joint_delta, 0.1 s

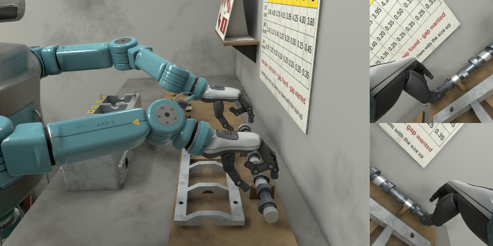R joints 99 29 -87 63 44 -38 50, 801 -196 88, 43 4 -90, 90 9 44, 28, tips 15 17 124, 15 76 125, 6 44 74. L joints 107 14 -101 66 35 -57 81, 773 91 89, 43 4 -90, -90 -9 -43, 28, tips 16 -17 124, 15 -76 125, 7 -44 74. Torso joints 202. Base. Camera 744 -743 430, -14 92 -38, 99 13 -4

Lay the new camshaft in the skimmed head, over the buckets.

R490493501486491509504501t500500499i500500500m500500500 L489493500480495517496499t500500500i500500500m500500500 B500500500
